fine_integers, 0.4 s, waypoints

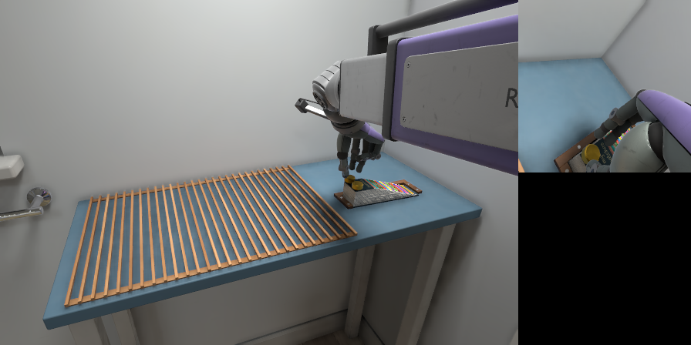R 686 -193 79, 0 0 -100, 41 -91 0, 26, tips 15 27 122, 24 67 123, 6 68 123, -8 32 78, -18 32 70. Base. Camera 147 208 396, 84 -29 -45, -33 -94 -1
68584,-19323,7886,30696,6579,59,2599,1463,2665,12156,2370,6738,12317,603,6790,12292,-824,3176,7813,-1825,3212,7041,0,0,0

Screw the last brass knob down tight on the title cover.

68213,-19802,10140,30648,6782,37,4152,1463,1790,12216,2371,7686,12319,604,7686,12293,-821,3151,7715,-1788,3180,7001,-19,1,0
